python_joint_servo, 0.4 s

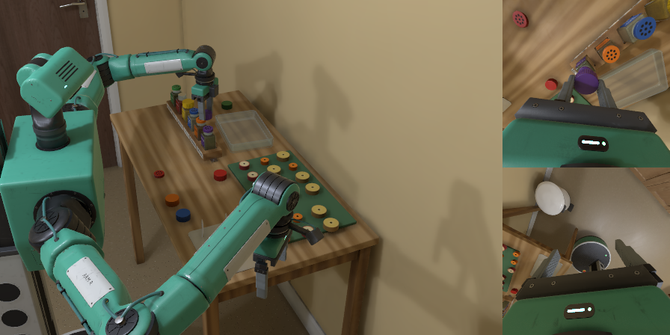R joints 115 69 -94 108 -75 106 -106, 501 -401 285, 0 0 -100, -56 -83 0, 110. L joints 76 82 -67 101 90 -100 161, 495 548 167, -1 0 -100, 61 79 0, 44. Torso joints 563. Base. Camera 263 -1279 1154, 18 81 -55, 98 -21 1
right.servo_j([2.012, 1.209, -1.644, 1.883, -1.310, 1.841, -1.847])
right.gripper.move(0.110)
left.servo_j([1.331, 1.438, -1.164, 1.766, 1.574, -1.745, 2.806])
left.gripper.move(0.044)
torso.move(0.563)
base.move(0.000, 0.000, 0.000)

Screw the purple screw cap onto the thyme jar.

left.servo_j([1.263, 1.432, -1.193, 1.774, 1.545, -1.653, 2.817])
left.gripper.move(0.031)
